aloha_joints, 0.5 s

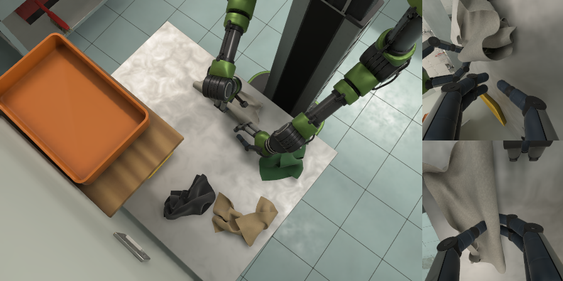R joints -24 -9 86 16 -110 27, 303 -93 868, 6 0 -100, 100 -3 6, 13, tips 0 -16 144, 12 12 146, -12 14 146. L joints -13 -14 80 20 -45 -105, 359 16 865, 5 -84 -54, 44 50 -75, 14, tips 0 16 146, 12 -15 147, -12 -15 147. Torso joints 842. Base. Camera 729 210 2141, -21 -19 -96, -66 75 0
[-0.219, -0.248, 1.400, 0.355, -0.782, -1.827, 0.11, 0.000, 0.016, 0.146, 0.012, -0.015, 0.147, -0.012, -0.015, 0.147, -0.424, -0.154, 1.504, 0.282, -1.918, 0.477, 0.10, 0.000, -0.016, 0.144, 0.012, 0.012, 0.146, -0.012, 0.014, 0.146, 0.842, 0.000, 0.000, 0.000]

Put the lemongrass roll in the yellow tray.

[-0.209, -0.222, 1.339, 0.420, -0.746, -1.968, 0.11, 0.000, 0.017, 0.146, 0.012, -0.015, 0.147, -0.012, -0.015, 0.147, -0.424, -0.154, 1.505, 0.283, -1.919, 0.477, 0.00, 0.000, -0.008, 0.141, 0.012, 0.006, 0.143, -0.012, 0.009, 0.144, 0.842, 0.000, 0.000, 0.000]
